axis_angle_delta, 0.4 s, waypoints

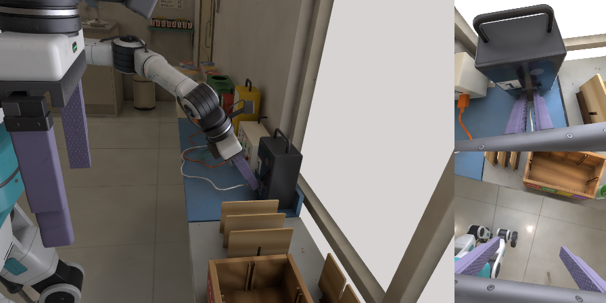R 300 -359 279, 0 0 -100, 0 -100 0, 128. L 649 -50 56, 56 -2 -83, -4 -100 0, 13. Base. Camera 378 -673 488, 26 85 -46, 96 -25 8

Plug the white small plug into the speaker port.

right position: 0.1 0.0 0.0; rotation: 0.34 0.93 0.10 0.1
left position: 1.6 -0.1 0.0; rotation: -0.06 -1.00 -0.02 0.9; gripper: 0.0
base: 0.0 0.0 0.0
